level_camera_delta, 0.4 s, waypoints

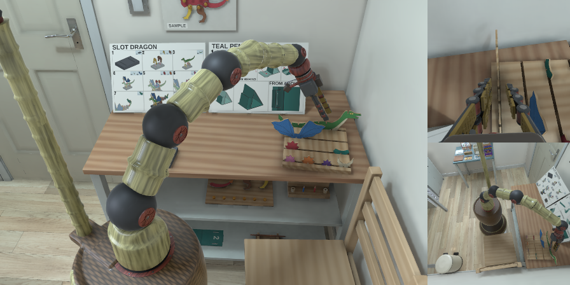R 402 854 1159, 50 86 -10, -19 0 -98, 28. Base. Camera 1691, -2 65 76, 100 4 0

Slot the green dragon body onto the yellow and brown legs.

R498534500500500500500 B500500500
